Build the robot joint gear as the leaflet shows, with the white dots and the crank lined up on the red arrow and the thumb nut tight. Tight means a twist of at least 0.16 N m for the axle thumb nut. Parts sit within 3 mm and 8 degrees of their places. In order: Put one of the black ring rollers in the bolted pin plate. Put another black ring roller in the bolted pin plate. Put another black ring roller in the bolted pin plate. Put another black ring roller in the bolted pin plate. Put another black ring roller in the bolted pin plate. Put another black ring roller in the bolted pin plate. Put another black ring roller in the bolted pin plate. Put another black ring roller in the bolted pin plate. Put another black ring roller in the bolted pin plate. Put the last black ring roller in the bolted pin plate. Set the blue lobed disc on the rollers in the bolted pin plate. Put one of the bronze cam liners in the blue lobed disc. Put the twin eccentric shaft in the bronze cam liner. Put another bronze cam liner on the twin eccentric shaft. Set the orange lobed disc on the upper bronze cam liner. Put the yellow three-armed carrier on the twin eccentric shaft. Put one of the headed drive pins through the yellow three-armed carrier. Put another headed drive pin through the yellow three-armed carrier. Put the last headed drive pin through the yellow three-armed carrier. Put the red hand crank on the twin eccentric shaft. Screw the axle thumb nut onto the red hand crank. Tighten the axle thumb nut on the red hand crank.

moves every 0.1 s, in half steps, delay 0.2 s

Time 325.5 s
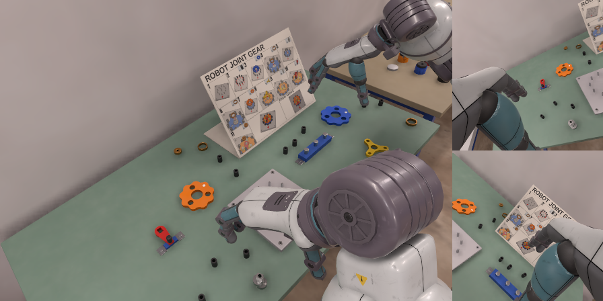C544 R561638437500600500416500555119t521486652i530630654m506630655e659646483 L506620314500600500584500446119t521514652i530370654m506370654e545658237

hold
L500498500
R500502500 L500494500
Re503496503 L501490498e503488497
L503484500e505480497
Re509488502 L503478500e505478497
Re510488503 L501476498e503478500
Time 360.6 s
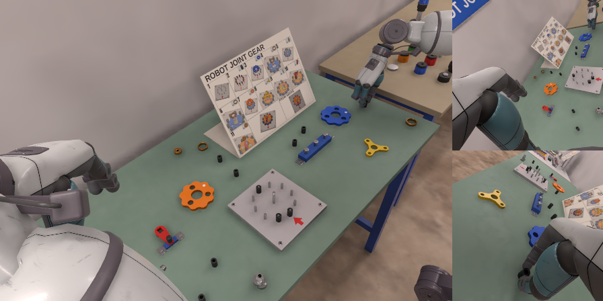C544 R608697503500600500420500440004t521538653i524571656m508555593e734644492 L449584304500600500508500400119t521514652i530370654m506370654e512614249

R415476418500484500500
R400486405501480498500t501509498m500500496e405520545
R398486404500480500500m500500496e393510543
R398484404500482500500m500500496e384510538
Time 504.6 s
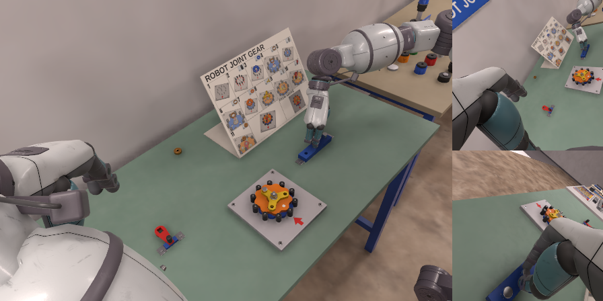C544 R553694450500600500460500408002t521540653i524571655m509554589e667638508 L449585304500600500508500400119t521514652i530370654m506370654e512614249

R500476500i502486495m500500496
R502474501501498498500m500500496e498482499
R500476500
R497476497t502513497m500500496
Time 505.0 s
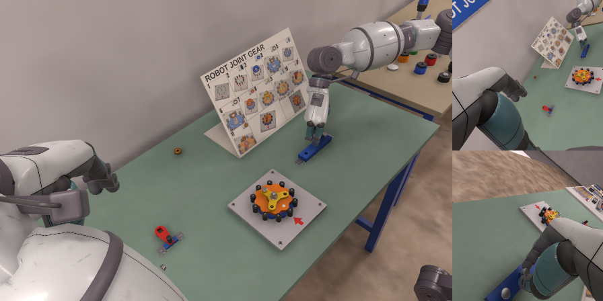C544 R553690450500600500460500408001t521540653i525571655m509554585e667636508 L449584304500600500508500400119t521514652i530370654m506370654e512614249

R492468485500498500500
R482458469500494500500m500501497
R462466434500488500500e434478492
R442480404500482500500e401478484
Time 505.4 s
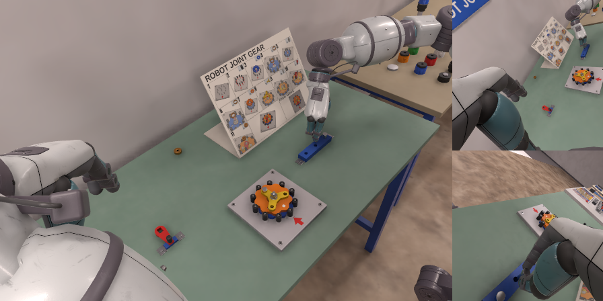C544 R552684449500600500462500407002t521540653i524571655m509554581e664633507 L449584304500600500508500400119t521514652i530370654m506370654e512614249

R432490388500480500500e383486477
R430490384497480500500e381488471
R433490384497478500500e376488461
R435490385499478502500e377490454
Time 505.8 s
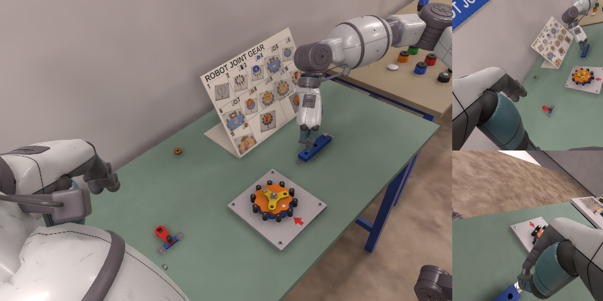C544 R540680428501600500474500403002t521540653i524571655m509555579e641630502 L449585304500600500508500400119t521514652i530370654m506370654e512614249

R435492388499480502500e382492448
R437494395499480502500e390496444
R455512423499486502500e421506457
R476534457499492502500e458518478
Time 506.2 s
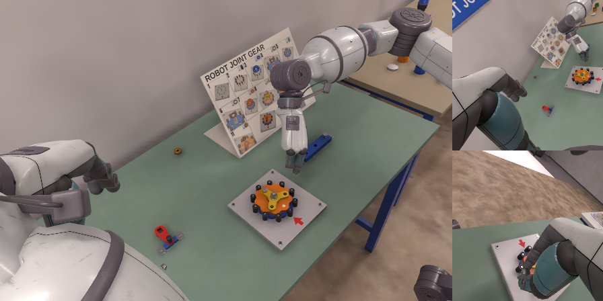C544 R526678404501600499490499401002t521540653i524571655m509555579e615627491 L449584304500600500508500400119t521514652i530370654m506370654e512614249

R492528488
R498510499
hold
hold
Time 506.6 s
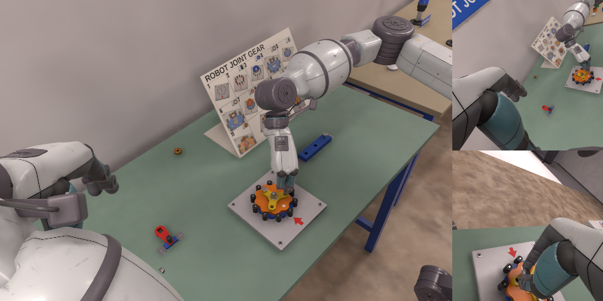C544 R522682396501600499495499400002t521540653i524571655m509555579e609630488 L449585304500600500508500400119t521514652i530370654m506370654e512614249

R500500500t503513496m500501499
hold
hold
R497500500
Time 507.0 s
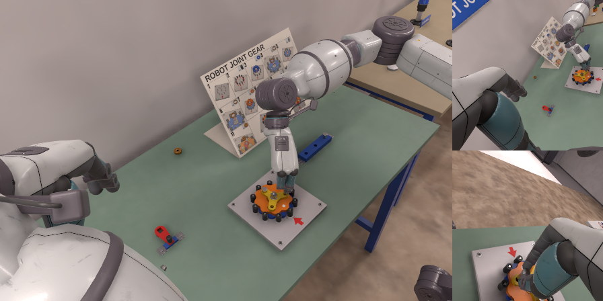C544 R522682395500600498495498400003t521540653i524571655m509556579e610630488 L449585304500600500508500400119t521514652i530370654m506370654e512614249

R497506500
R498514499
R500514500
R500508500
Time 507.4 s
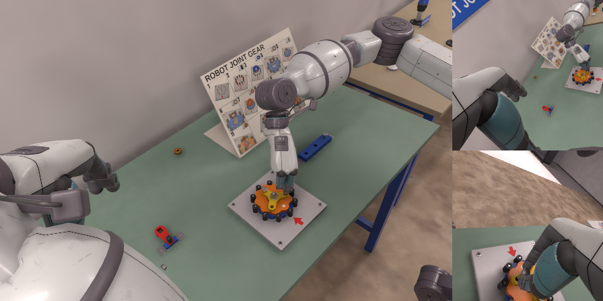C544 R521683396500600498495498400003t522540653i524571655m509556579e609631488 L449584304500600500508500400119t521514652i530370654m506370654e512614249

hold
hold
hold
hold
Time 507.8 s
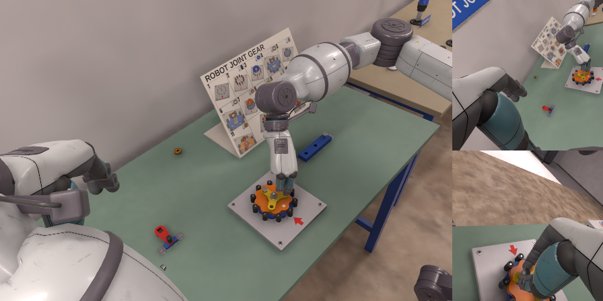C544 R521685395500600498495498400003t522540653i524571655m509556579e609631488 L449584304500600500508500400119t521514652i530370654m506370654e512614249

R500504500
R501510498
R501516498
R500516500
R500514500
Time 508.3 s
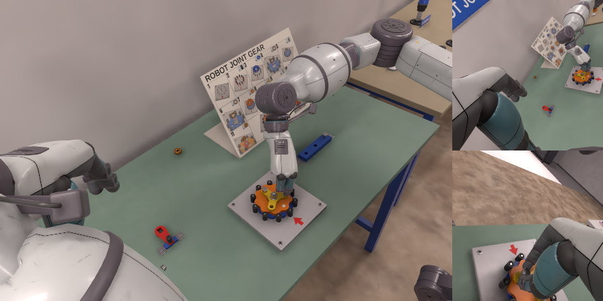C544 R521686395500600498495498400003t522540653i524571655m509556579e609633488 L449584304500600500508500400119t521514652i530370654m506370654e512614249

R500512500e500500500
R500512500
hold
hold
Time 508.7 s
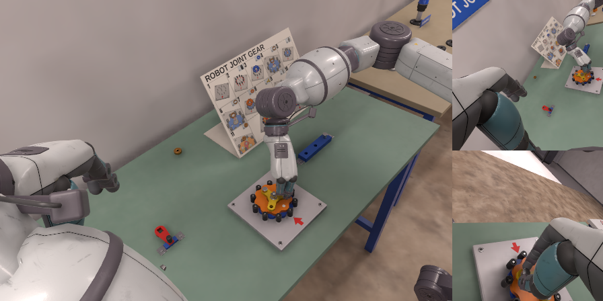C544 R521689395500600498495498400003t522540653i524571655m509556579e609633488 L449584304500600500508500400119t521514652i530370654m506370654e512614249

hold
hold
Rt501507498i501493498
Rt500499500i500499500
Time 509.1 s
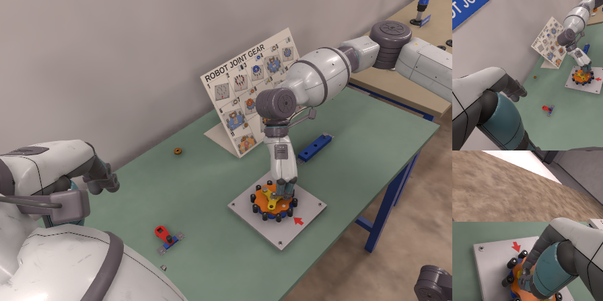C544 R521689395500600498495498400003t522540653i524571655m509556579e609634488 L449584304500600500508500400119t521514652i530370654m506370654e512614249

Ri500501500
hold
Rt501500500i500501500
Rt500499500i500501500
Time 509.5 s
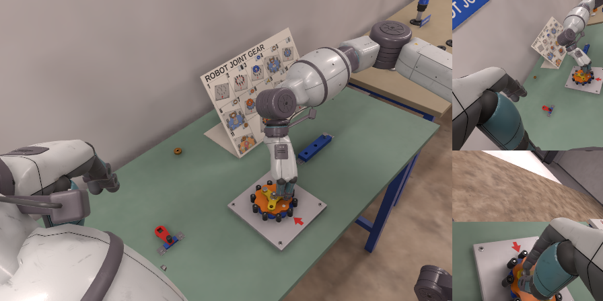C544 R521689395500600498495498400005t521538653i524572655m509556579e609634488 L449584304500600500508500400119t521514652i530370654m506370654e512614249

Rt500495500i499505500m500500501
Rt500491500i499512499m500501504
Rt500494500m500498508
Rt500498500i499506500m500498510
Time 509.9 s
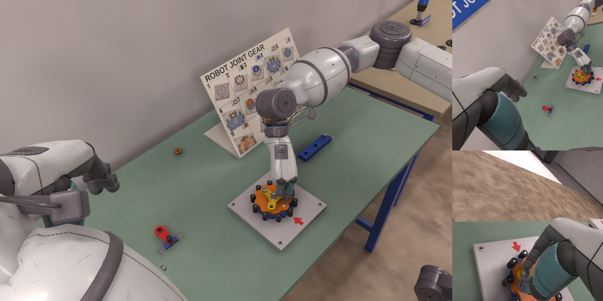C544 R521690395500600498495498400012t522534653i523577655m509556580e609634488 L449584304500600500508500400119t521514652i530370654m506370654e512614249

Rt500502500i500501500m500499506
Rt500503500i500499500m500501504
Rm500500503
Ri500499500m500500503
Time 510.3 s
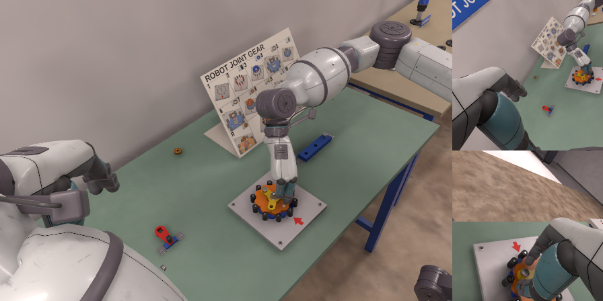C544 R521690395500600498495498400016t522533653i523583655m509555589e609634488 L449584304500600500508500400119t521514652i530370654m506370654e512614249

hold
Rm500500502
hold
R502488504t500499500i500501500
R507462511
R524456536500504500500e542476522
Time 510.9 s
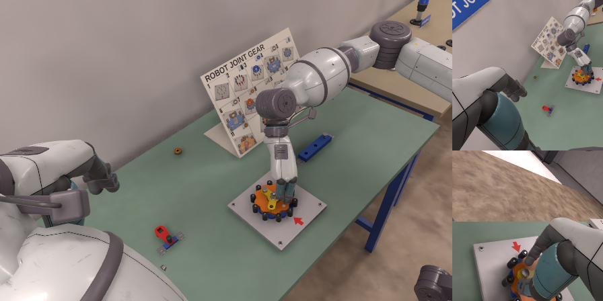C544 R521689396500600498495498400014t522534653i523583655m509555593e609633489 L449585304500600500508500400119t521514652i530370654m506370654e512614249

R549474572500512500500e579486543
R567494601500518500500e611500557
R574502611500520500500e621508555
R574500611500518500500e623504546
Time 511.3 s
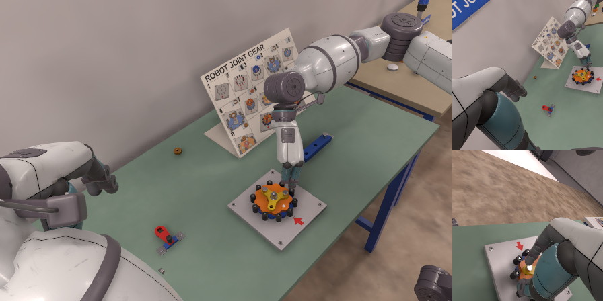C544 R530683409500600499488499401016t522533653i523583655m509555593e624631496 L449585303500600500508500400119t521514652i530370654m506370654e512614249

R573502609500518497500e624506539
R572502607500518497500e619506529
R570504609501518498500e617510523
R570502609501516498500e616514517
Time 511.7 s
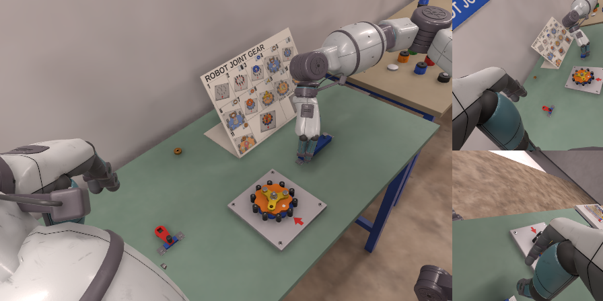C544 R545683432499600498474498403016t522533653i523583655m509555593e651632505 L449585304500600500508500400119t521514652i530370654m506370654e512614249

R572502607501516498500e612516510
R559510591501514498500e593514505
R539528562501510498500e560510501
R520532532e528512500
